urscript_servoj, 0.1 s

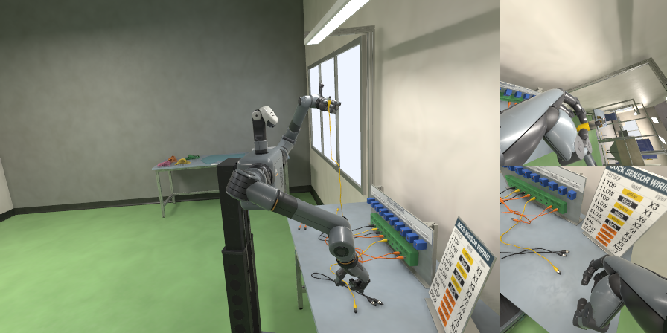R joints 15 106 -40 106 123 -47 -16, 425 -449 194, -38 17 -91, 89 34 -31, 12, tips 18 26 107, 26 66 109, 6 44 75, -13 40 67. L joints 12 95 49 123 145 -52 106, 371 138 789, -14 -99 9, -91 16 38, 1, tips 17 -32 108, 25 -55 109, 6 -45 63, -14 -43 56. Torso joints 812. Base. Camera 409 -1435 849, -27 94 -22, 96 26 -9
servoj([0.2655, 1.8459, -0.6947, 1.8544, 2.1479, -0.8215, -0.2765]) # right
rq_move(223) # right
set_thumb([0.018, 0.026, 0.107]) # right
set_index([0.026, 0.066, 0.109]) # right
set_middle([0.006, 0.044, 0.075]) # right
set_ring([-0.013, 0.040, 0.067]) # right
servoj([0.2064, 1.6550, 0.8582, 2.1524, 2.5271, -0.9094, 1.8564]) # left
rq_move(251) # left
set_thumb([0.017, -0.032, 0.108]) # left
set_index([0.025, -0.055, 0.109]) # left
set_middle([0.006, -0.045, 0.063]) # left
set_ring([-0.014, -0.043, 0.056]) # left
set_torso([0.812])
set_base([0.000, 0.000, 0.0000])

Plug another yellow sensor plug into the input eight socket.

servoj([0.2651, 1.8476, -0.6946, 1.8561, 2.1491, -0.8204, -0.2764]) # right
rq_move(222) # right
set_index([0.026, 0.067, 0.109]) # right
set_middle([0.006, 0.044, 0.074]) # right
set_ring([-0.013, 0.040, 0.068]) # right
servoj([0.2537, 1.8761, 0.7886, 2.0757, 2.5513, -0.7374, 1.9028]) # left
rq_move(254) # left
set_thumb([0.019, -0.041, 0.104]) # left
set_index([0.024, -0.045, 0.103]) # left
set_ring([-0.013, -0.042, 0.057]) # left
set_base([0.000, 0.000, -0.0005])
